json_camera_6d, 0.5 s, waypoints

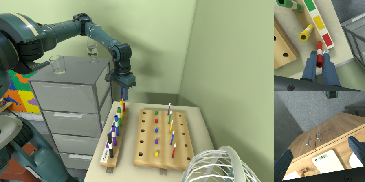R -319 181 26, -1 84 54, 38 -50 78, 110. L -60 26 712, -1 84 54, -70 -39 60, 12. Base. Camera 483, 2 -84 -54
{"right": {"position": [-0.319, 0.181, 0.026], "rotation": [-0.925, -0.217, 0.313, 0.380, -0.498, 0.779], "gripper": 0.110}, "left": {"position": [-0.060, 0.026, 0.712], "rotation": [-0.715, 0.372, -0.592, -0.699, -0.394, 0.597], "gripper": 0.012}, "base": [0.000, 0.000, 0.000]}

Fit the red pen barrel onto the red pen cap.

{"right": {"position": [-0.317, 0.180, 0.027], "rotation": [-0.925, -0.218, 0.312, 0.380, -0.496, 0.781], "gripper": 0.110}, "left": {"position": [-0.061, 0.027, 0.714], "rotation": [-0.715, 0.368, -0.594, -0.699, -0.392, 0.598], "gripper": 0.026}, "base": [0.000, 0.000, 0.000]}
